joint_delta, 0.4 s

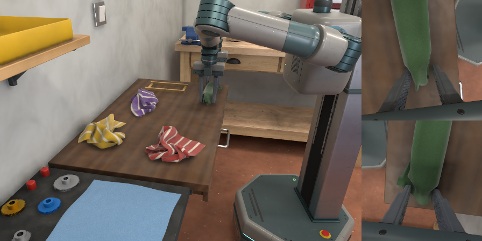R joints 98 58 -104 138 -93 82 2, 418 -267 828, 0 0 -100, 98 -21 0, 46. L joints 107 7 -112 113 99 -66 -2, 464 -49 829, 0 0 -100, -98 22 0, 46. Torso joints 595. Base. Camera 594 1177 1333, -1 -89 -45, -100 1 1

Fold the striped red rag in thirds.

R545502514502554518495500 L527508526500537479486500 T501
